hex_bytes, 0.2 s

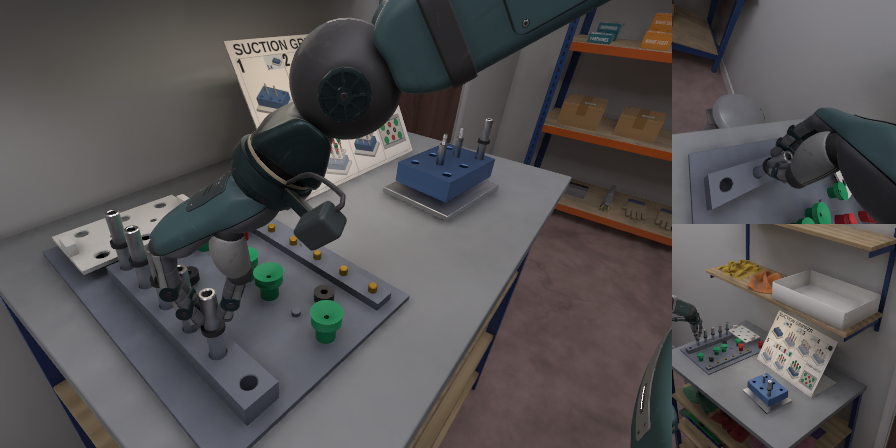R -105 266 262, 0 100 0, -100 0 5, 8, tips 15 35 124, 25 58 126, 6 59 126. Base. Camera 365, 3 54 84, 100 -5 0

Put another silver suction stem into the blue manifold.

7FF80177A800800800FFF800800800800800800800800800800800800
